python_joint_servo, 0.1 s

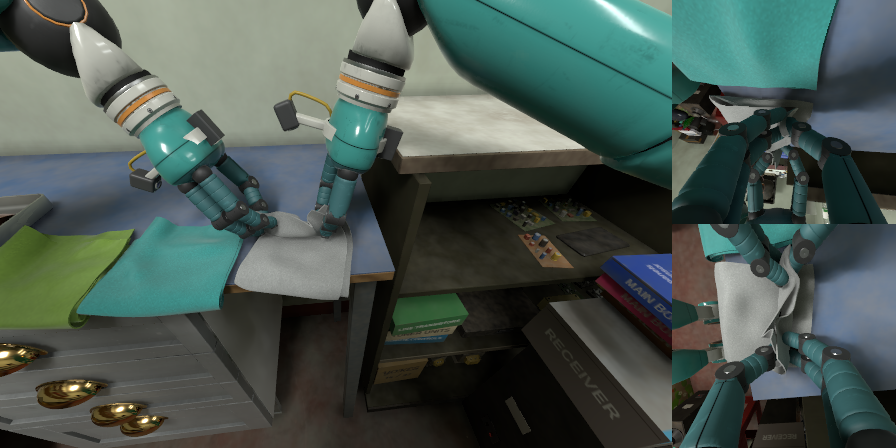R joints 53 24 -39 94 60 -99 65, 433 -22 854, -4 26 -96, 99 -9 -7, 0, tips 0 -8 147, 12 6 148, -12 9 148. L joints 76 52 -83 93 111 -50 -142, 446 66 855, -10 -53 -84, 99 -10 -6, 0, tips 0 6 146, 12 -5 148, -12 -4 147. Torso joints 487. Base. Head -6 40. Camera 193 -8 1054, 76 -8 -64, -10 -100 0
right.servo_j([0.921, 0.412, -0.672, 1.647, 1.050, -1.727, 1.142])
right.gripper.move(0.000)
right.move_thumb(0.000, -0.008, 0.147)
right.move_index(0.012, 0.006, 0.148)
right.move_middle(-0.012, 0.009, 0.148)
left.servo_j([1.329, 0.912, -1.442, 1.615, 1.946, -0.880, -2.483])
left.gripper.move(0.000)
left.move_thumb(0.000, 0.006, 0.146)
left.move_index(0.012, -0.005, 0.148)
left.move_middle(-0.012, -0.004, 0.147)
torso.move(0.487)
base.move(0.000, 0.000, 0.000)
head.move(-0.099, 0.698)

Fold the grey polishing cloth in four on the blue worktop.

right.servo_j([0.918, 0.414, -0.673, 1.647, 1.046, -1.726, 1.140])
right.move_thumb(0.000, 0.000, 0.141)
right.move_index(0.012, 0.002, 0.144)
right.move_middle(-0.012, 0.004, 0.144)
left.servo_j([1.326, 0.913, -1.441, 1.613, 1.946, -0.880, -2.486])
left.move_thumb(0.000, 0.000, 0.140)
left.move_index(0.012, -0.002, 0.144)
left.move_middle(-0.012, -0.001, 0.143)
